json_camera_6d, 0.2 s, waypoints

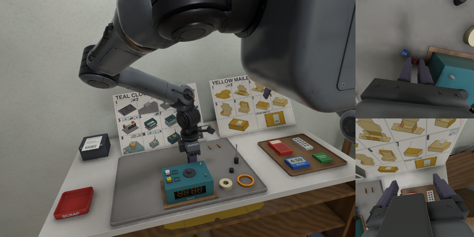R 453 -114 950, 1 65 76, 98 -17 13, 94. L 59 184 824, 10 90 42, 18 40 -90, 20. Base. Camera 557, -10 -90 -42
{"right": {"position": [0.453, -0.114, 0.950], "rotation": [-0.207, -0.743, 0.636, 0.978, -0.165, 0.126], "gripper": 0.094}, "left": {"position": [0.059, 0.184, 0.824], "rotation": [0.977, -0.171, 0.125, 0.185, 0.397, -0.899], "gripper": 0.020}, "base": [0.000, 0.000, 0.000]}

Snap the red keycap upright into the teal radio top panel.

{"right": {"position": [0.453, -0.114, 0.950], "rotation": [-0.208, -0.743, 0.636, 0.978, -0.165, 0.126], "gripper": 0.094}, "left": {"position": [0.060, 0.191, 0.827], "rotation": [0.977, -0.171, 0.128, 0.187, 0.397, -0.899], "gripper": 0.020}, "base": [0.000, 0.000, 0.000]}
